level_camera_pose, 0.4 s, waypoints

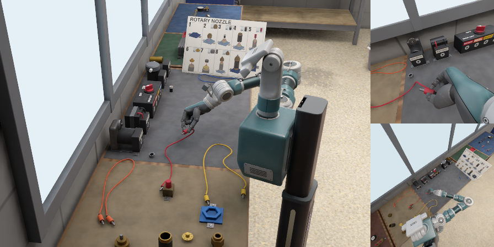R 11 1040 1673, -31 72 -63, -79 17 59, 1, tips 16 36 124, 16 59 125, 7 45 63, -11 43 56, -22 42 51. Base. Camera 1128, 0 52 86, 100 0 0
R503760668469572437421517559001t500500500i500500500m500500500r500500500l500500500 B500500500

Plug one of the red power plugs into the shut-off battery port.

R505763698444571457463524589000t504527488i505475488
